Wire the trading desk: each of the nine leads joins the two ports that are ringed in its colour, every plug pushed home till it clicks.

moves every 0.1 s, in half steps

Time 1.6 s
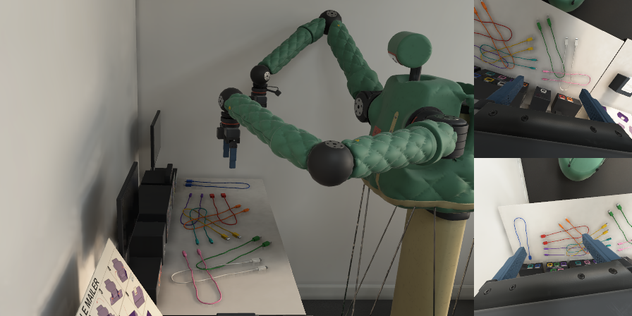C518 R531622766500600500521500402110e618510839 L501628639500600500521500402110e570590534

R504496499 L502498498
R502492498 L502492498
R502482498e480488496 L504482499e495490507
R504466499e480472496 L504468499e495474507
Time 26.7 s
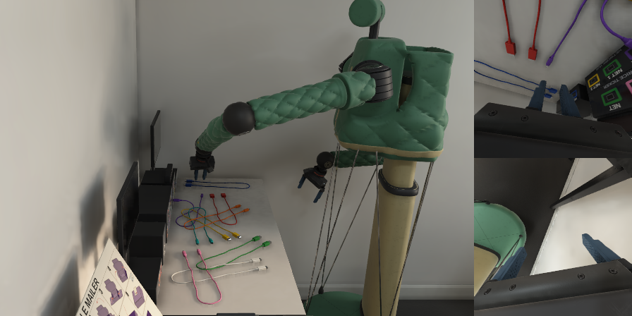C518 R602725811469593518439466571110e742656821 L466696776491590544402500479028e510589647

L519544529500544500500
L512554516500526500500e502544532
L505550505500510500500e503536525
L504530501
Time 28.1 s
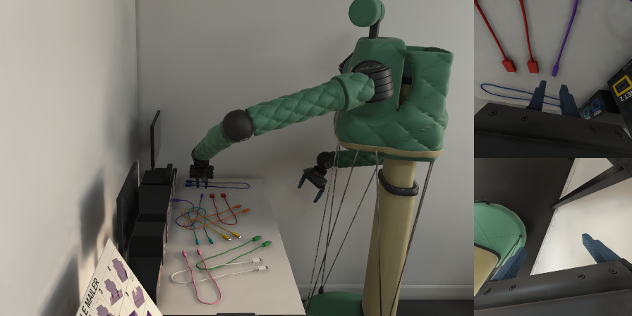C518 R602725811469593518439466571110e742656821 L468708780500590544400500501028e510597654

L502542498
L504552501
L502544500e503528521
L502524500e500514516
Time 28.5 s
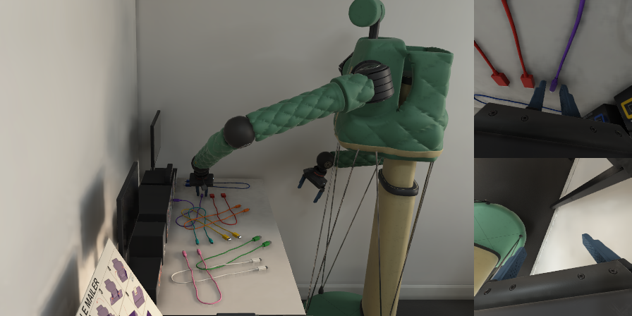C518 R602725811469593518439466571110e742656821 L469719780501590544400500501028e511604656

L502504500e501506506
Le502504502
hold
L500498498498500500472
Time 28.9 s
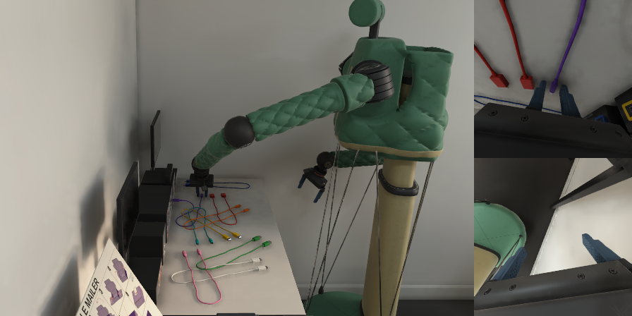C518 R602725811469593518439466571110e743656821 L469719780500590544400500501028e511604657

hold
hold
hold
L502492500
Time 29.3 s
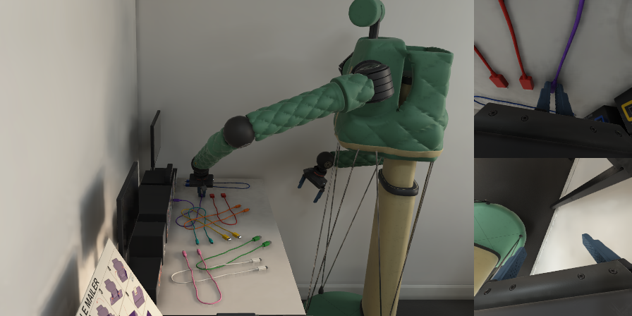C518 R602725811469593518439466571110e742656821 L468719780501590544400500501011e511604657

L502468500
L502440500
L502420498500498500500
L503408492500496500500e494448471
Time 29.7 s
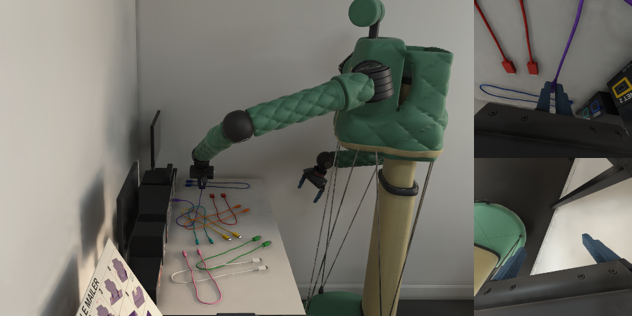C518 R602725811469593518439466571110e743656821 L468706780500590544400500499011e510598654

L498406468500486500500e498440455
L493410443500472500500e506436436
L490416420500462500500e516440421
L487422408500456500500e525448414
